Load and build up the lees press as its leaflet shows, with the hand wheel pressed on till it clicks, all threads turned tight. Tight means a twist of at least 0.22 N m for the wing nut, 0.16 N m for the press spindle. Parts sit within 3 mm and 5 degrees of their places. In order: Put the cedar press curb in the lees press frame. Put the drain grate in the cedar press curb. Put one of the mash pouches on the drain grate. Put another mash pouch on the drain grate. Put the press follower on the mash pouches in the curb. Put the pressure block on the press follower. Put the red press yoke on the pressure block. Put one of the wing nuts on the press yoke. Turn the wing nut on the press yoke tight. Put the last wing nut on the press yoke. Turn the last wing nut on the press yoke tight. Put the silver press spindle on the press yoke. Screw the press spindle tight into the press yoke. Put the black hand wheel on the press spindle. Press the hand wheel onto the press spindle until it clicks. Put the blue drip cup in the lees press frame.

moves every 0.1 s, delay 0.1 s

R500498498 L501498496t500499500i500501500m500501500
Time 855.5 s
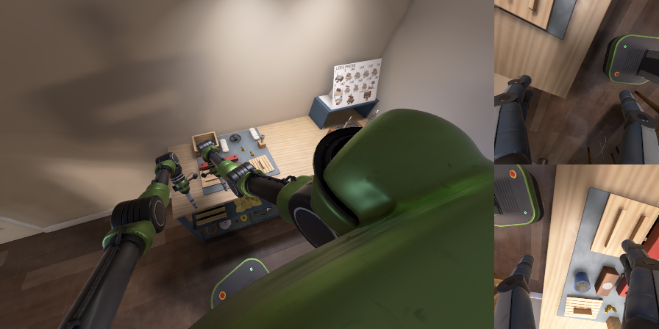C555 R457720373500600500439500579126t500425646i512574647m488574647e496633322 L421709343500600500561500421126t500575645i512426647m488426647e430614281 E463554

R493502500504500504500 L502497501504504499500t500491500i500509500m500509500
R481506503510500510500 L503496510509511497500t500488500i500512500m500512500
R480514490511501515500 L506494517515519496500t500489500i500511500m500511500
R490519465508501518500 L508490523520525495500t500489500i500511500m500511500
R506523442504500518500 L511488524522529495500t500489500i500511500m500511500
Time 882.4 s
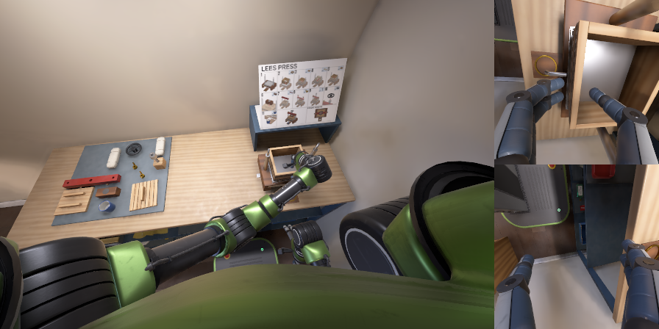C561 R548708262496597524485475596126t500425646i512574647m488574647e570629184 L555680340496599514485485598038t500528645i512473647m488473647e490639266 E491560

L494422499499499500500
L477431498498494499500
L456445496497489499500
L436466495495485498500
L425485493494482498500
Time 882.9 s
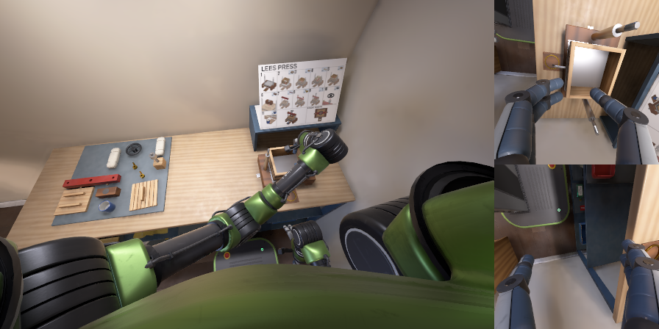C561 R548708262496597524485475596126t500425646i512574647m488574647e570629184 L548649340497599513479487597040t500529645i512472647m488472647e492635270 E491560

L419498493493481498500
L417503493494480498500
L417508493496481498500
L418512492499482498500
L419517492500482499500
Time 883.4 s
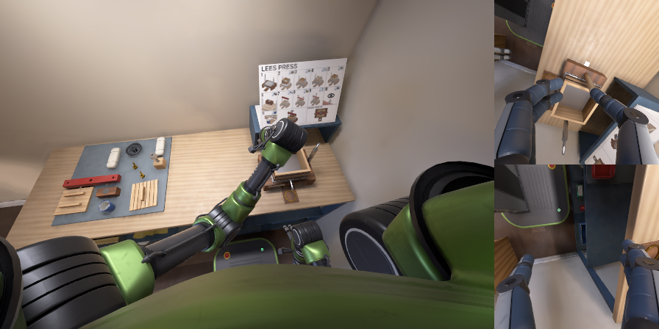C561 R548708262496597524485475596126t500425646i512574647m488574647e570629184 L515646337500600504453496588040t500529645i512472647m488472647e477644269 E491560

L419520492500482500500
L420524492499481500500
L421526492498480500500
L422528493497480500500
L422528493496479501500
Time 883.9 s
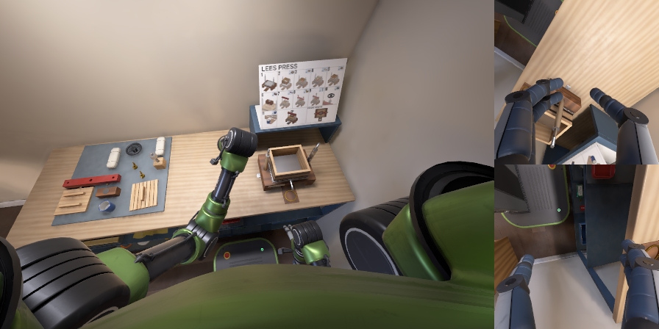C561 R548708262496597524485475596126t500425646i512574647m488574647e570629184 L480655333501600503430498571040t500529645i512472647m488472647e458653260 E491560

L422528493497480501500
L422528492499480501500
L423528492500481501500
L423528492500481501500
L423528492500481501500
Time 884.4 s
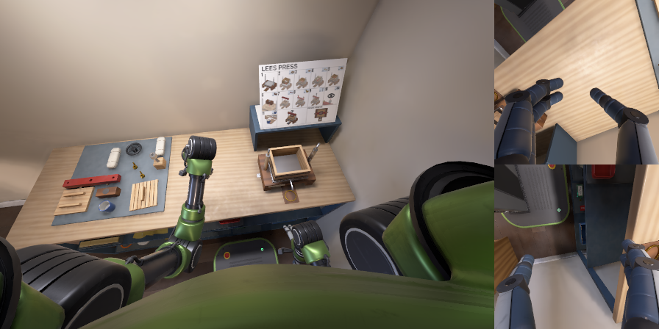C561 R548708262496597524485475596126t500425646i512574647m488574647e570629184 L446667330501600500412501547040t500529645i512472647m488472647e447657250 E491560

L422528493500481501500
L422528493500481501500
L423529493500482501500
L423529493500482501500
L423528493500481502500
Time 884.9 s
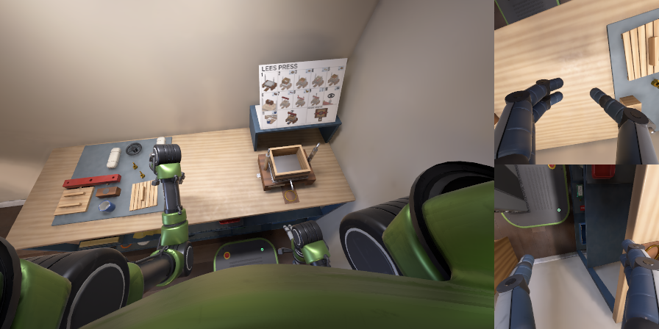C561 R549708262496597524485475596126t500425646i512574647m488574647e571629184 L411679327502600500402502520040t500529645i512472647m488472647e441657246 E491560

L422528493500481502500
L423528493500481502500
L425527493500482501500
L430525493501483501500
L443520494501486501500
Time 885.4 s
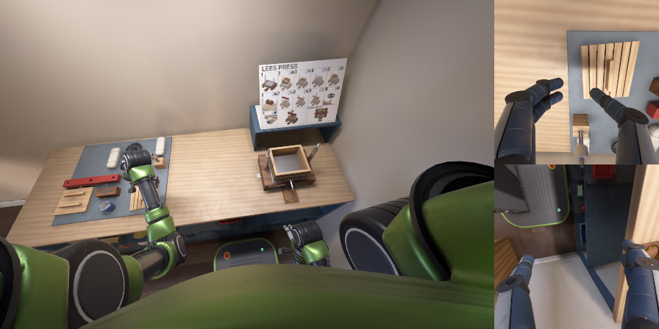C561 R549708262496597524485475596126t500425646i512574647m488574647e571629184 L378692324501600500400501491040t500529645i512472647m488472647e434656251 E491560

L458515495500490501500
L476509497500494501500
hold
hold
L500499500
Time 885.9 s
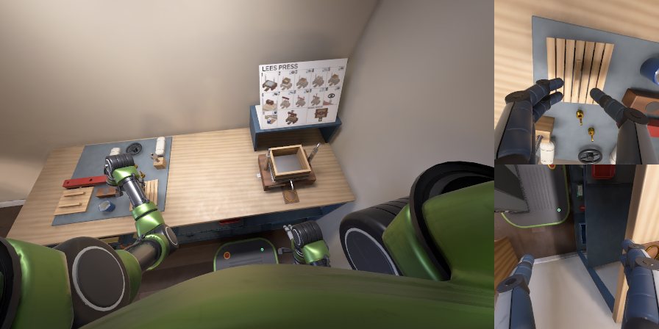C561 R549708262496597524485475596126t500425646i512574647m488574647e571629184 L361698322501600500403501477040t500529645i512472647m488472647e427654256 E491560

hold
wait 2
L501499500
L502500500
hold
hold
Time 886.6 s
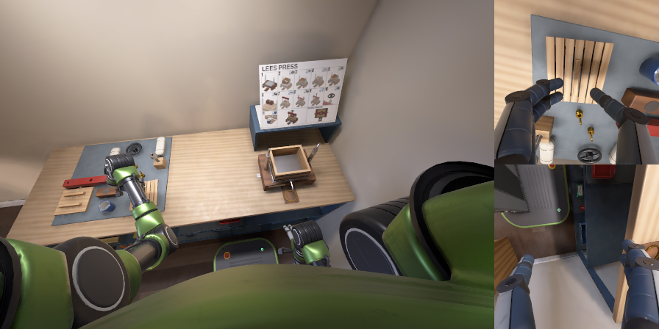C561 R549708262496597524485475596126t500425646i512574647m488574647e571629184 L360698322501600500403501477040t500529645i512472647m488472647e427654256 E491560

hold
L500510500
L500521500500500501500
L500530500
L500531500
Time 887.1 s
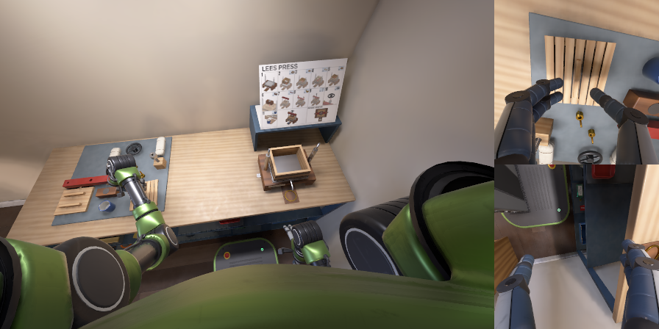C561 R549708262496597524485475596126t500425646i512574647m488574647e571629184 L360701322500600500403500477040t500529645i512472647m488472647e427654256 E491560

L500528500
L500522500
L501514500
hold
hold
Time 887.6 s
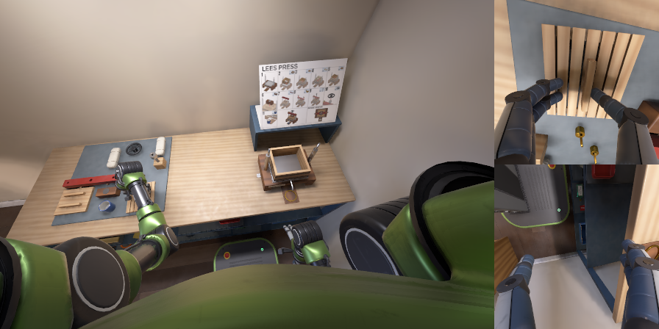C561 R549708262496597524485475596126t500425646i512574647m488574647e571629184 L360713322500600500403500477040t500529645i512472647m488472647e427654256 E491560

Lt500500501
hold
L500497499
L500488499
L500478499
L501469500
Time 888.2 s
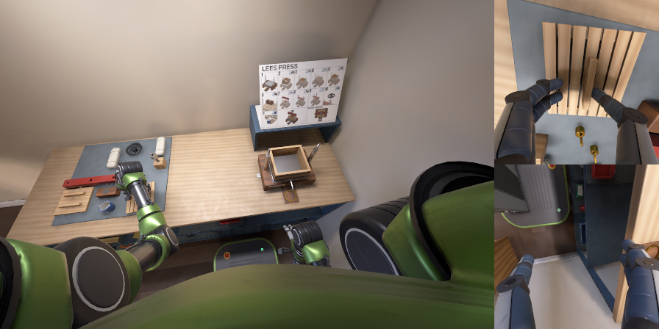C561 R549708262496597524485475596126t500425646i512574647m488574647e571629184 L360711322500600500403500477041t500530646i512472647m488472647e427654256 E491560

L501466500t500498499
L501468500t500499499
L501473499
L500483499
hold
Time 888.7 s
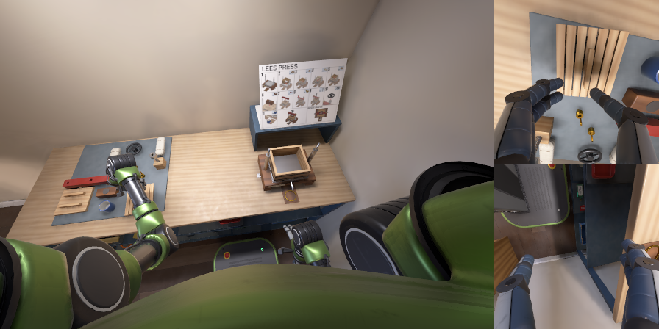C561 R549708262496597524485475596126t500425646i512574647m488574647e571629184 L360698322500600500403500477039t500529645i512472647m488472647e427654256 E491560

hold
hold
L494507490
L488515481
L488527480
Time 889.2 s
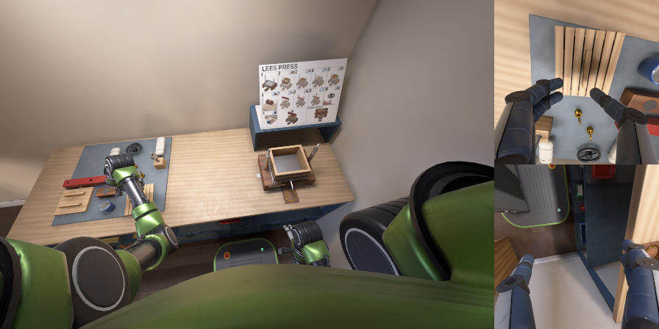C561 R549708262496597524485475596126t500425646i512574647m488574647e571629184 L359699321500600500403500477039t500529645i512472647m488472647e427654256 E491560

L492534487
L497536494
L500530498
L501518499
hold
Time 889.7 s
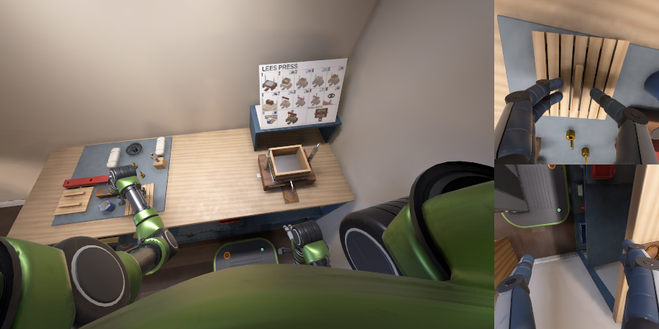C561 R549708262496597524485475596126t500425646i512574647m488574647e571629184 L356712316500600500403500477039t500529645i512472647m488472647e427655253 E491560

hold
hold
L500499500t500496500i500504500m500504500
Li500505500m500505500
Lt500496500i500505500m500505500
Lt500496500i500505500m500505500
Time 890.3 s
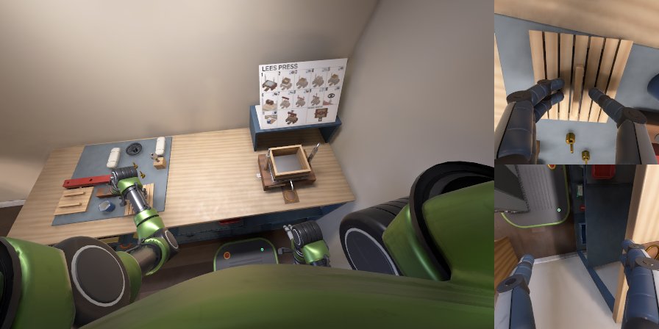C561 R549708262496597524485475596126t500425646i512574647m488574647e571629185 L356713316500600500403500477034t500526645i512475647m488475647e427655253 E491560

Lt500496500i500505500m500505500
Lt500496500i500505500m500505500
Lt500496500i500505500m500505500
Lt500496500i500505500m500505500
Lt500496500i500505500m500505500
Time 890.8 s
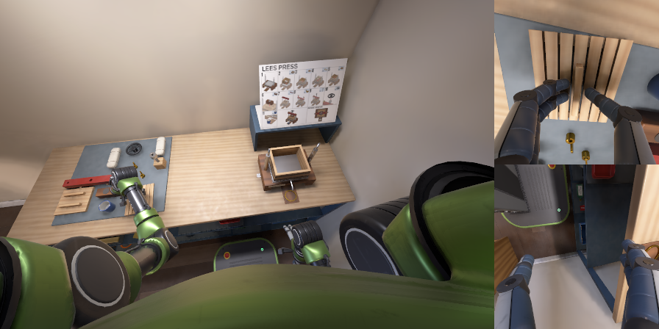C561 R549708262496597524485475596126t500425646i512574647m488574647e571629184 L356713316500600500403500477021t500520645i512482647m488482647e427655253 E491560

Lt500496500i500505500m500505500
Lt500496500i500505500m500505500
Lt500496500i500505500m500505500
Lt500496500i500505500m500505500
Lt500498501i500501500m500501500
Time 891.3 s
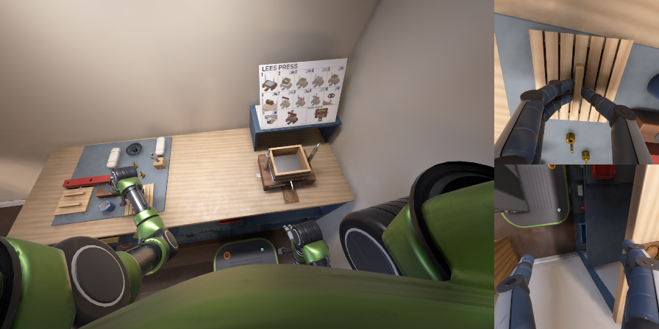C561 R549708262496597524485475596126t500425646i512574647m488574647e571629184 L356713316500600500403500477009t500514645i512489647m488489647e427655253 E491560

Lt500490495i500509496m500509496
Lt500478488i500518491m500518491
L501497499t500471481i500525486m500525486
L502483500t500472483i500524487m500524487
L507467501499502500500i500525487
L521452504499505500500m500525487
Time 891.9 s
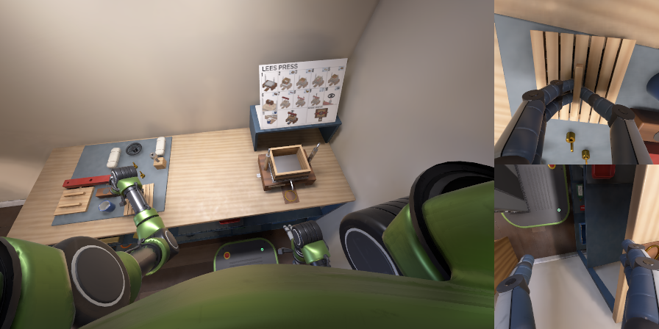C561 R549708262496597524485475596126t500425646i512574647m488574647e571629184 L357712316500600500403500477003t500511644i512490646m488490646e428655253 E491560

L538445508500509500500
L555448511500513500500
L567455513500516499500
L572461514500517499500
L574463515500518499500
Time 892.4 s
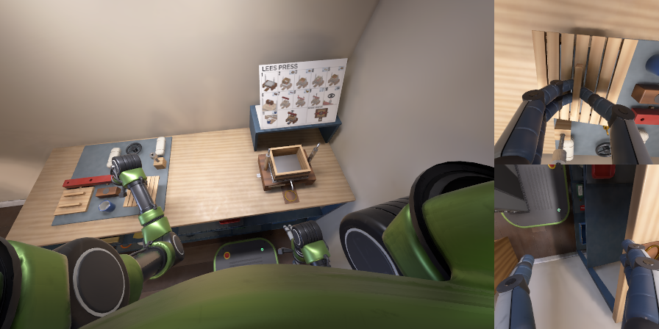C561 R549708262496597524485475596126t500425646i512574647m488574647e571629185 L374690320499600500400499491003t500511644i512490646m488490646e434656250 E491560

L574464515499518499500
L574463515499518499500
L574463515500518499500
L574463515500518499500
L574463515500518499500
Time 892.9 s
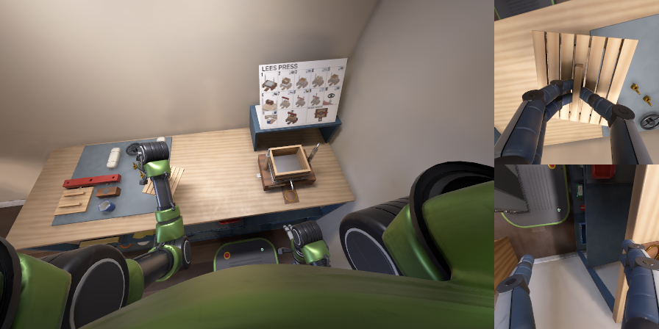C561 R549708262496597524485475596126t500425646i512574647m488574647e571629184 L406674328499600500402499518003t500511644i512490646m488490646e440657249 E491560

L574463515500518499500
L575463515500518499500
L575463515501519500500t500474485i500525486
L575463515504520501500
L574463514506521501500
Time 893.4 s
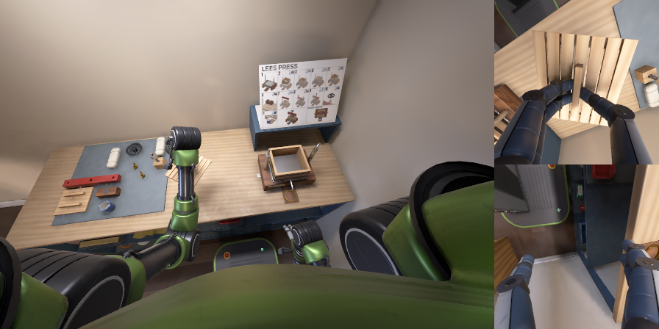C561 R549708262496597524485475596126t500425646i512574647m488574647e571629184 L439658335498600501411498545003t500511644i512490646m488490646e447655259 E491560

L574463514506521501500
L574463514505521501500
L574463514504520501500
L573463514503519500500
L573463514502518500500
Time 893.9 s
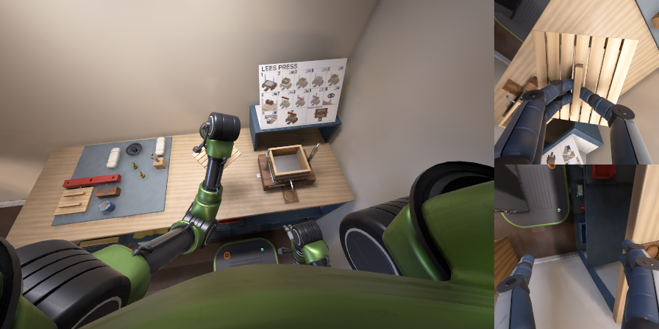C561 R548708262496597524485475596126t500425646i512574647m488574647e571629184 L471641342497600509429491570003t500511644i512490646m488490646e460649270 E491560

L572463515501518500500
L572462515500517499500
L572462515498517499500
L572462514496516499500
L572462515494515499500
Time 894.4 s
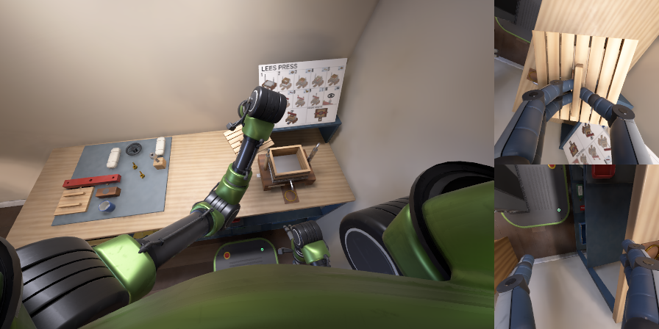C561 R548708262496597524485475596126t500425646i512574647m488574647e570629184 L504625349499600510451491587003t500511644i512490646m488490646e479636282 E491560

L572462515493515500500
L572463515493514500500
L570463514495515500500
L565465513498515499500
L553471510500513499500
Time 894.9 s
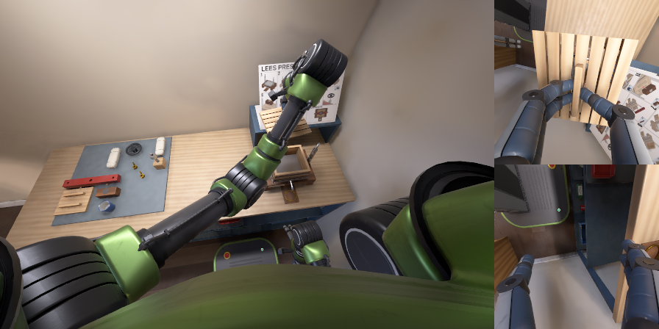C561 R548708262496597524485475596126t500425646i512574647m488574647e570629184 L536609356499600500472500596003t500511644i512490646m488490646e498611292 E491560

L538479507501510499500
L521488503
hold
hold
hold
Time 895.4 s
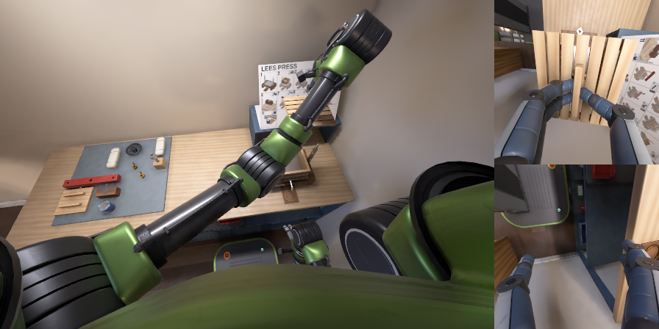C561 R548708262496597524485475596126t500425646i512574647m488574647e570629184 L553600359499600499485500599003t500511644i512490646m488490646e506596294 E491560

L499499499500500499500
L499499499
Lt500475486i500526486m500526486
hold
R499503499e499503500 L499502499e500503500
R499509499e499509500 L499508499e500508500
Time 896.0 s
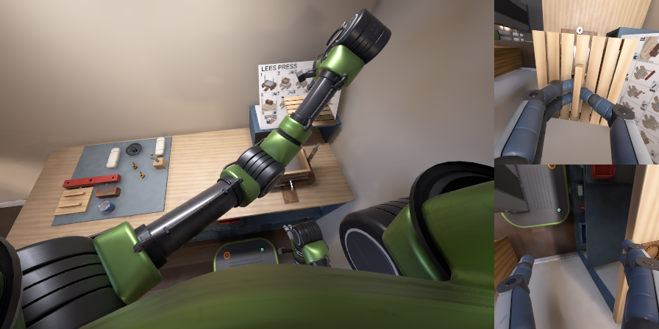C561 R548708262496597524485475596126t500425646i512574647m488574647e570629184 L553600360500600500485500599003t500511644i512490646m488490646e506597294 E491560

R499516499e499517499 L499516499e501516500
R499522499e498523499 L499523499e500523500
R499528499e498526500 L499528498e500528499
R499531499e498527501 L499530498e499529499
R499529499e499526501 L499528498e500527499
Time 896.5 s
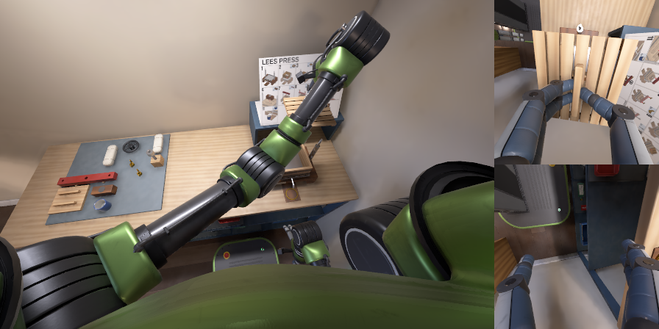C561 R548709262496597524485475596126t500425646i512574647m488574647e570628184 L553602360500600499485501599003t500511644i512490646m488490646e506596294 E491560

R499526499e499525500 L499525499e500525500
R499524499e499525500 L499524499e500524500
R499525499e499525500 L499524499e500525500
R499523499e499525499 L498523498e501524500
R499524499e499525499 L498524498e500525500
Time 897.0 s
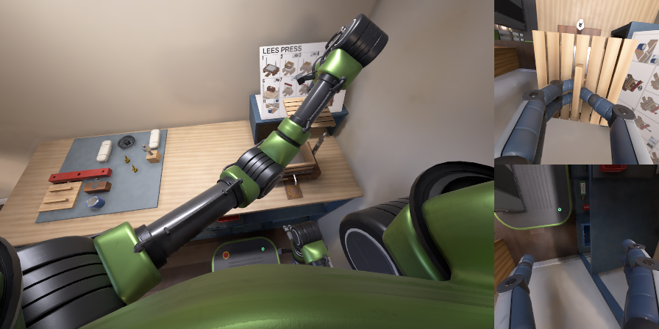C561 R548710262496597524485475596126t500425646i512574647m488574647e570629185 L553602360500600500485500599003t500511644i512490646m488490646e506597294 E491560

R499524499e499525499 L499524499e501524500
R499525499e499525500 L499525499e501524500
R499524499e499525500 L499523499e501524500
R499524499e499525499 L499523498e501524500
R499524499e499525499 L499523498e501524500
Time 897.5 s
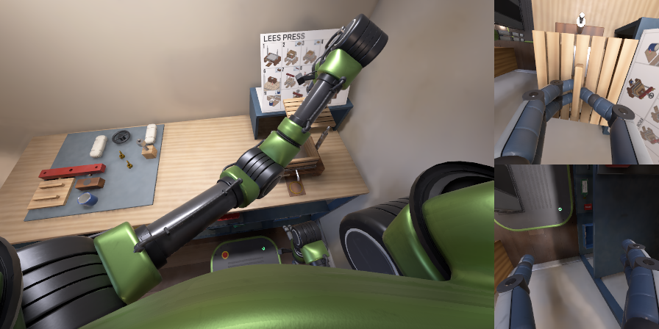C561 R548710262496597524485475596126t500425646i512574647m488574647e570629185 L553602360500600499485501599003t500511644i512490646m488490646e506597294 E491560

R499521499e499524499 L499520498e501522500
R499515499e499521498 L499515499e502517501
R499508499
hold
hold
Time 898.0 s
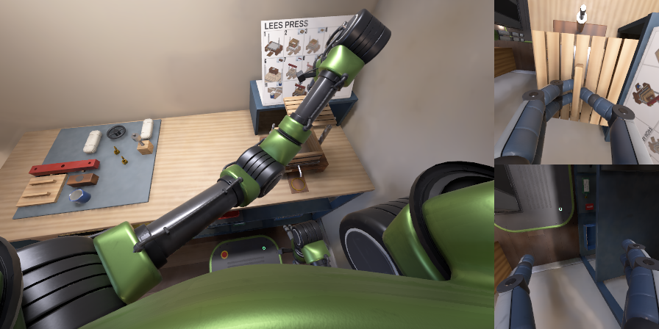C561 R548708262496597524485475596126t500425646i512574647m488574647e570629184 L553600360500600499485501599003t500511644i512490646m488490646e506596294 E491560

hold
hold
L498515498
L497531497
L497545497501500500500
L498550498
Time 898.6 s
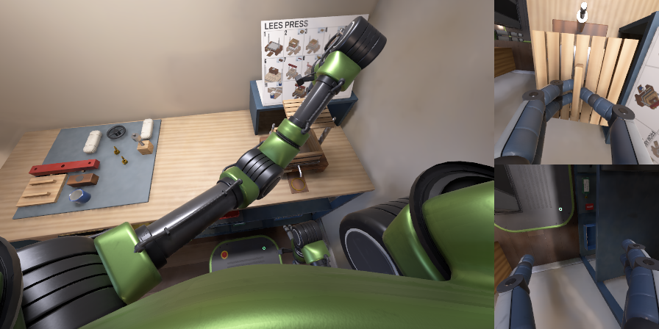C561 R548708262496597524485475596126t500425646i512574647m488574647e570629184 L553605360500600499485501599003t500511644i512490646m488490646e505600293 E491560

L499553499t500476487i500526485m500526485
L499553499
L499546499
L499536499
L499521499
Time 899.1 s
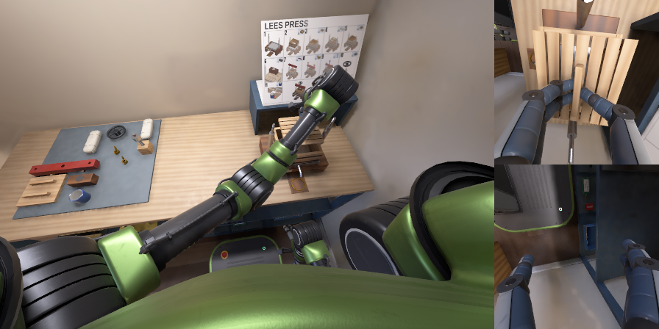C561 R548708262496597524485475596126t500425646i512574647m488574647e570629184 L552628359500600500485500599003t500511644i512491646m488491646e500613289 E491560

hold
hold
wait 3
L498499498
hold
L498499498
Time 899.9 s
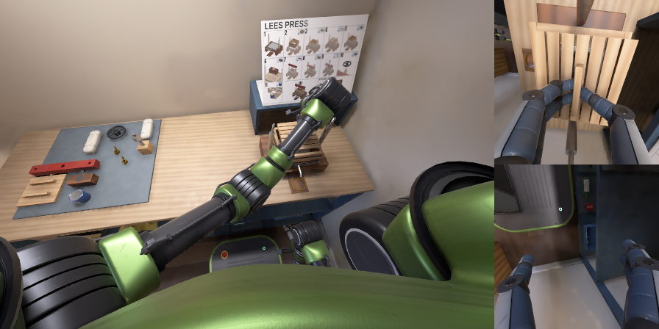C561 R548708262496597524485475596126t500425646i512574647m488574647e570629184 L552634359500600500485500599003t500511644i512491646m488491646e499616288 E491560

hold
hold
L499501500494500499500
L500504501489499498500
L500510501490499498500
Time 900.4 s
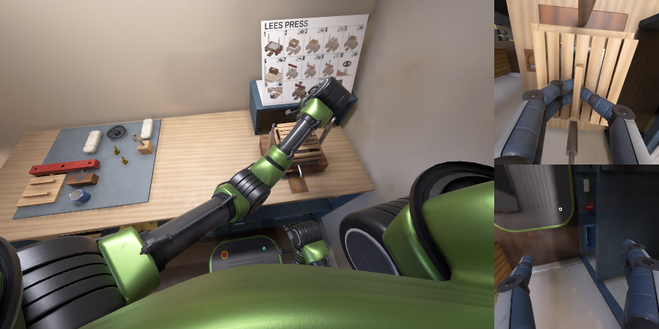C561 R548708262496597524485475596126t500425646i512574647m488574647e570629185 L552634359500600497485503599003t500511644i512491646m488491646e499615288 E491560

L500517500
L499523499
L499525499
L499527498
L499528499
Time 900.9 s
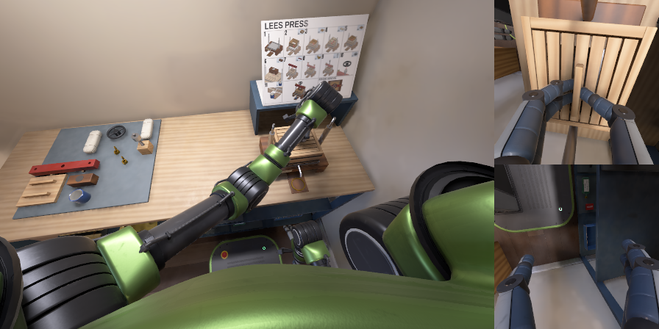C561 R548708262496597524485475596126t500425646i512574647m488574647e570629184 L552643359502599490485511598003t500511644i512491646m488491646e498615290 E491560

L499529499
L499529499
L499524499
L499518499
L499511498
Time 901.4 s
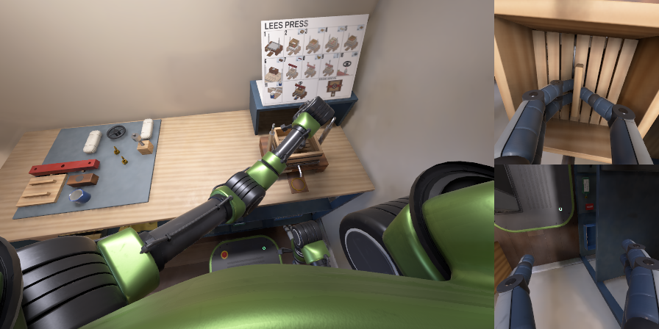C561 R548708262496597524485475596126t500425646i512574647m488574647e570629184 L552655359502599490485511598003t500511644i512491646m488491646e496619288 E491560

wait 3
Lt500488495i500514494m500514494
Lt500500501i500501500m500501500
Lt500501500i500499500m500499500
Lt500502500i500497500m500497500
Lt500503499i500497499m500497499
Lt500508500i500490500m500490500
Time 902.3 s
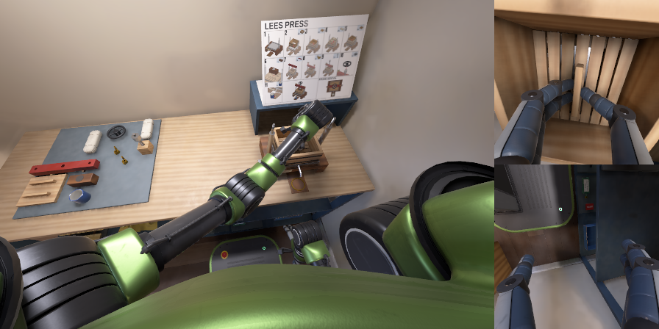C561 R548708262496597524485475596126t500425646i512574647m488574647e570629184 L552657359502599490485510598008t500514645i512488647m488488647e495620287 E491560

Lt500509501i500491500m500491500
Lt500505501
hold
hold
Lt500501500
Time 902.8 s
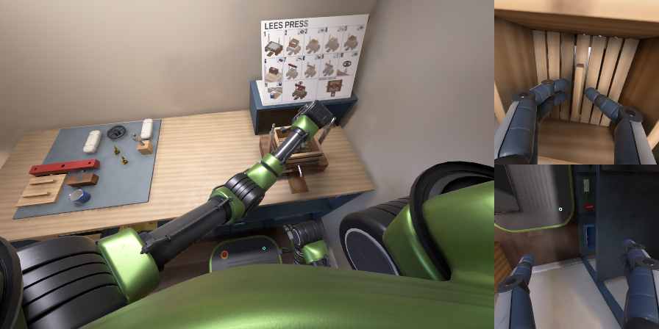C561 R548708262496597524485475596126t500425646i512574647m488574647e570629184 L552657359502599490485510598026t500522645i512479647m488479647e495620287 E491560

hold
Lt500501501
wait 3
L499485500t500510500i500492500m500492500
L499468500t500521499i500484500m500483500
L500445500i500483500m500483500
L499432499t500510500
L499423499t500502500
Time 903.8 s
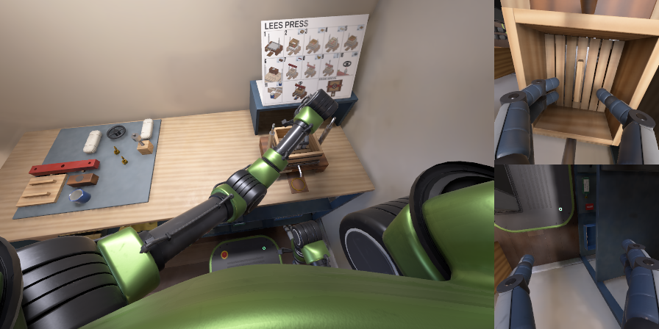C561 R548708262496597524485475596126t500425646i512574647m488574647e570629184 L552645360502599490485510598059t500540645i512464647m488464647e497617289 E491560

L498421498
L493421498500498501500
L483426497501496501500
L462444495503491501500
L441465493507486501500
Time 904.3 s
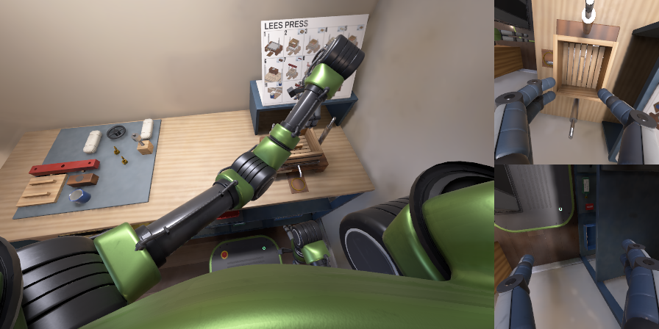C561 R548708262496597524485475596126t500425646i512574647m488574647e570629184 L549611359502600491482509598063t500541645i512461647m488461647e502603295 E491560

L426485491512484500500
L420495490517485500500
L419500489518484501500
L419501489516483503500
L420502490513482504500
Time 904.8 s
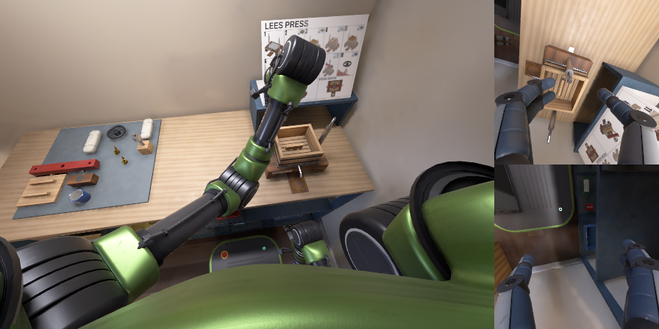C561 R548708262496597524485475596126t500425646i512574647m488574647e571629184 L517605356502599513459489591063t500541645i512461647m488461647e492618292 E491560

L420504491510482504500
L420509491508482504500
L420514491505481503500
L421518492503480502500
L422521492502480502500
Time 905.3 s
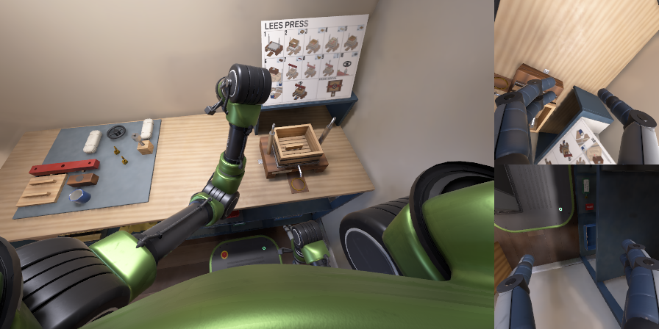C561 R548708262496597524485475596126t500425646i512574647m488574647e570629184 L482608352493596526437475574063t500541645i512461647m488461647e477632288 E491560

L422522492501480501500
L422522492500480501500
L422521492499480500500
L423521493499479499500
L423521493499478499500
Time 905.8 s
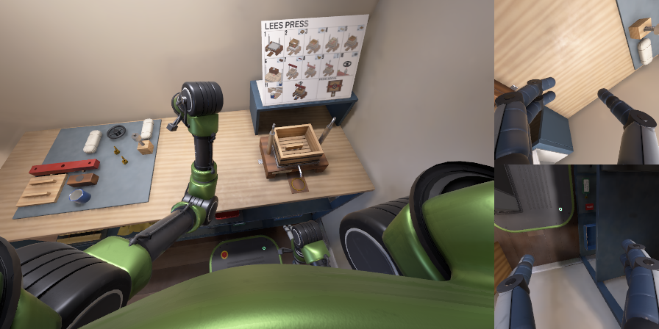C561 R548708262496597524485475596126t500425646i512574647m488574647e570629184 L447618349485596523418475551063t500541645i512461647m488461647e460641284 E491560

L423521492499478498500
L423521492499477497500
L424521492499476497500
L426520493499476497500
L431519493500477497500
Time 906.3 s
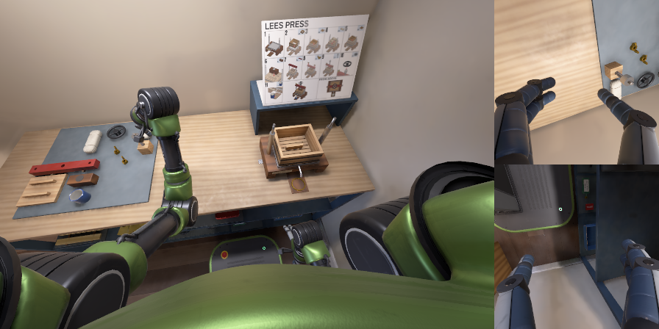C561 R548708262496597524485475596126t500425646i512574647m488574647e571629184 L413627346483597515404480519063t500541645i512461647m488461647e443645281 E491560

L444515494500480497500
L459510495500485498500
L478505497
L491502498
L498500499501499501500
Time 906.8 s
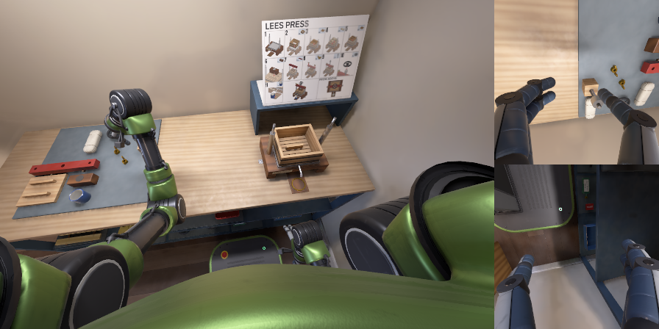C561 R549708262496597524485475596126t500425646i512574647m488574647e571629184 L393633344484598511401484496063t500541645i512461647m488461647e433644281 E491560

L500499499
hold
L501499499500500500500
hold
B500502500
B500509500
